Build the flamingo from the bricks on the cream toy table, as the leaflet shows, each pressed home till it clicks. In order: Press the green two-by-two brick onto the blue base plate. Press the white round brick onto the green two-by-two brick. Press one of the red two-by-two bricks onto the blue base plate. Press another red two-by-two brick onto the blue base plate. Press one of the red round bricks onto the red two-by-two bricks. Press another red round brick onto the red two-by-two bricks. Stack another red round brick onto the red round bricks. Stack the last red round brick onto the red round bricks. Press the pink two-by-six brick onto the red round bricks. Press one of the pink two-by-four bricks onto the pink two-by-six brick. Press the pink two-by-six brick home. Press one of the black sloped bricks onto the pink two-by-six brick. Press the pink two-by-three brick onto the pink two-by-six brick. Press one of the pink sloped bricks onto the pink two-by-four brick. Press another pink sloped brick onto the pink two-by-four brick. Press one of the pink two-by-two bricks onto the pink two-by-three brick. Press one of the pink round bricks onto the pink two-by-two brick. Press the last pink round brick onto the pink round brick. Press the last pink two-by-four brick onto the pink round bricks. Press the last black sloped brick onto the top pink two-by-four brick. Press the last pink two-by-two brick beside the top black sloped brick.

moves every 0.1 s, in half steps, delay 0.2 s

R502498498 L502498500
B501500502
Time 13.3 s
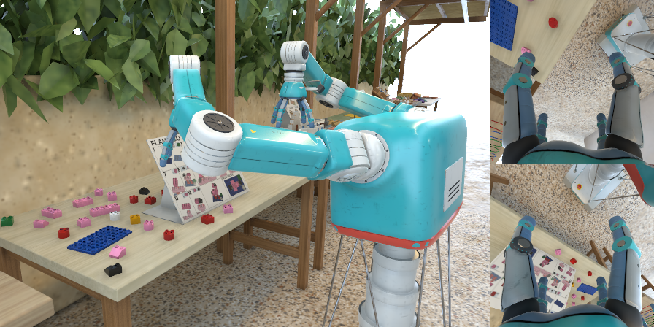C514 R539537542500600500437500423126t500427623i572500623m500572623r428500623e581515593 L466551474501600499564500577126t500573623i573500623m500427623r427500623e488529414

B503500506
B505500514
B507500522
L502496494 B510501528
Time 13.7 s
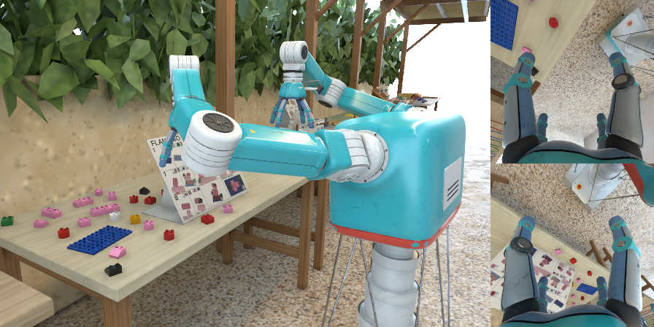C514 R538537543500600500437500422126t500427623i572500623m500572623r428500623e580515593 L466551474501600499563500577126t500573623i573500623m500427623r427500623e488529414

B513502533
B516504537
R498498500 B518505541
B520506540
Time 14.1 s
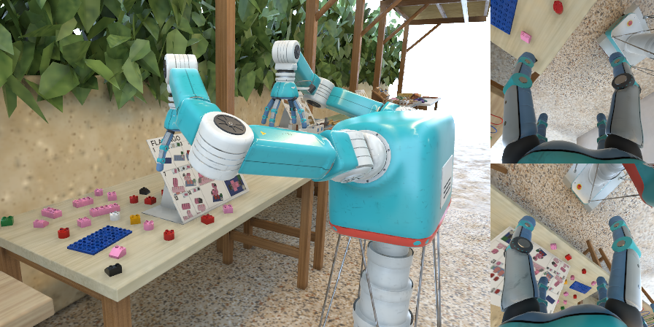C514 R531537539500600500445500416126t500427623i572500623m500572623r428500623e569515593 L465551463501600499555500583126t500573623i573500623m500427623r427500623e492529407

B522509540
L500498500 B524510541
B526512544
B528514547
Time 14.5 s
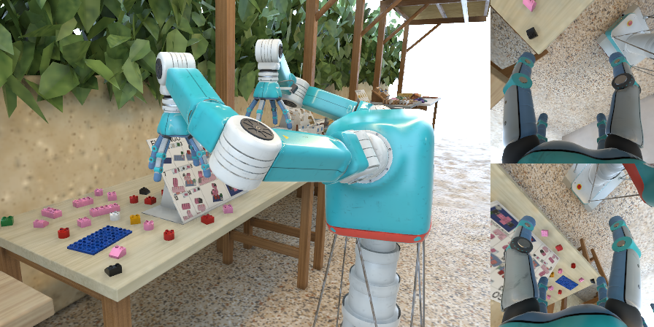C514 R517537530500600500461500408126t500427623i572500623m500572623r428500623e546515591 L466551444501600500540500592126t500573623i573500623m500427623r427500623e503529394

L500498498 B529516550
R500498498 B531518554
B533520555
R500498498 B534522557
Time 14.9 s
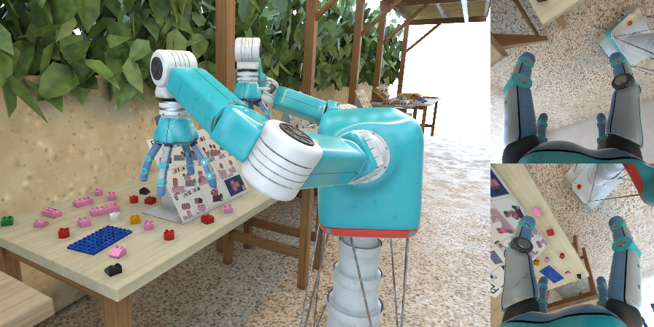C514 R502537518500600500481500402126t500427623i572500623m500572623r428500623e518515583 L471551423501600500519500598126t500573623i573500623m500427623r427500623e517529382

B535524559
B537527560
B538529561
B538530562
